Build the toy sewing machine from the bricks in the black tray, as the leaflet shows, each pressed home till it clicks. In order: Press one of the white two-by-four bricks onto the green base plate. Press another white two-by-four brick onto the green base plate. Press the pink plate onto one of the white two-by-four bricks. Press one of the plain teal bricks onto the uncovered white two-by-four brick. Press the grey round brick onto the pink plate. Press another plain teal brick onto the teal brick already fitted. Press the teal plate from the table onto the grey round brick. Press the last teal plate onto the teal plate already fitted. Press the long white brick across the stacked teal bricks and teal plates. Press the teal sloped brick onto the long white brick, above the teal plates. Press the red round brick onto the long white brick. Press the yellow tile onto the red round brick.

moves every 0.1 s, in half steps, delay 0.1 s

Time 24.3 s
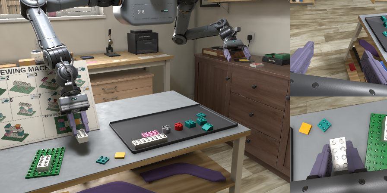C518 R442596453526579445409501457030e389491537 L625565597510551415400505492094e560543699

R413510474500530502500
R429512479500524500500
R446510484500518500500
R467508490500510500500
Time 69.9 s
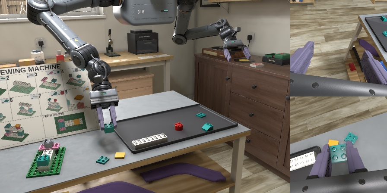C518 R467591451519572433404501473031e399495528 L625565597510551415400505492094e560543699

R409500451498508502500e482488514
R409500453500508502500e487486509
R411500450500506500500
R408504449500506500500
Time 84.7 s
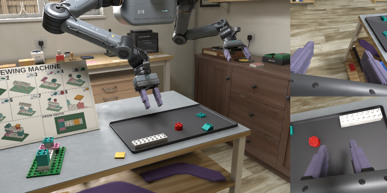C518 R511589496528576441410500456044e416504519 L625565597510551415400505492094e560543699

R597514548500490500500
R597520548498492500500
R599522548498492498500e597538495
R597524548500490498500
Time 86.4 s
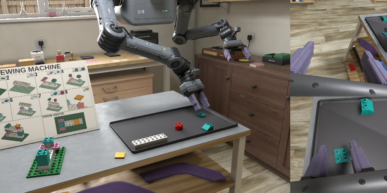C518 R563603522538574445418500442044e468524521 L625565597510551415400505492094e560543699

R498512498
R500520498
R500526500
R500524502
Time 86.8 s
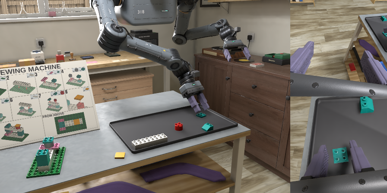C518 R562606522538574445418500442044e469523521 L625565597510551415400505492094e560543699

R500516500
R500508500
hold
hold
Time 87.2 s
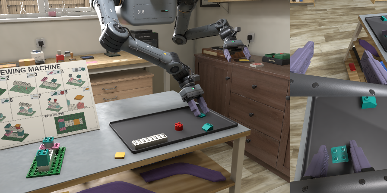C518 R563610522538574445418500442044e471524521 L625565597510551415400505492094e560543699

R500500500500500500460
R500500500500500500460
R500500500500500500460
hold
R500500500500500500469
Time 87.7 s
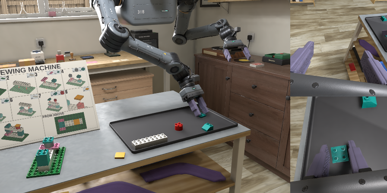C518 R563610522538574445418500442031e471524521 L625565597510551415400505492094e560543699

hold
R500498500
R500488498
R497476496
R486466493
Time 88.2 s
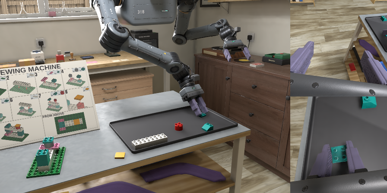C518 R563609522538574445418500442031e470524521 L625565597510551415400505492094e560543699

R471460487500502500500
R448458476500504500500
R430462465500506500500
R414466456500508500500
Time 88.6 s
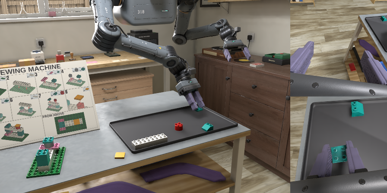C518 R556600519538574445417500444031e461522518 L625564598510551415400505492094e560543699

R405468452500510500500
R403472452500510500500
R403476452500508500500
R403480452500508500500
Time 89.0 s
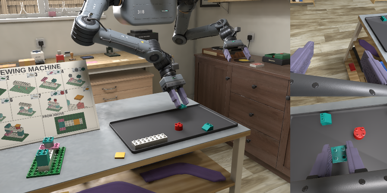C518 R536593509534574443414500449031e442514515 L625565597509551415400505492094e560543699

R403484452500510500500
R403486452500510500500
R403490452500508500500
R403494452500508500500
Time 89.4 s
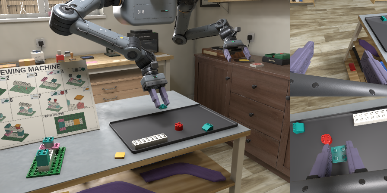C518 R515589498530574440411500455031e422504516 L625564597510551415400505492094e560543699

R403496452500508500500
R403498454500510500500e430468536
R403498452500510500500e438468537
R403500452500508500500
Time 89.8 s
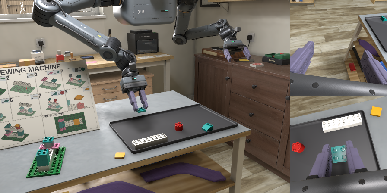C518 R493588487526575439408500461031e405496523 L625565597510551415400505492094e560543699

R403500452500508500500
R401500452498510500500
R403500452498510500500
R403502452500510500500
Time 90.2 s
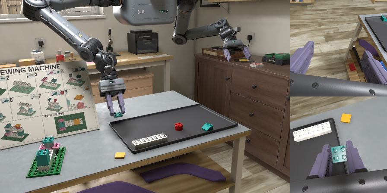C518 R472588476522574437405500467031e392491533 L625565597510551415400505492094e560543699

R403500452500508500500
R403500452500508500500
R403500454500510500500
R403502454500510502500
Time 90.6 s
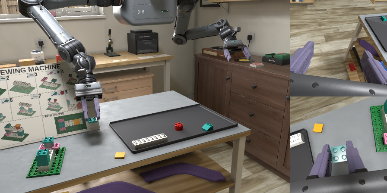C518 R451588466518574435404500474031e385488541 L625565597510551415400505492094e560543699

R403506454500508500500
R410508457500508500500
R419510461500508500500
R437510468500506500500
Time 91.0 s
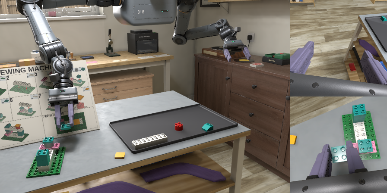C518 R430589456513574435402500480031e382487544 L625565597510551415400505492094e560543699

R455510476500504500500
R471510485
R484508493e506498489
R493508497
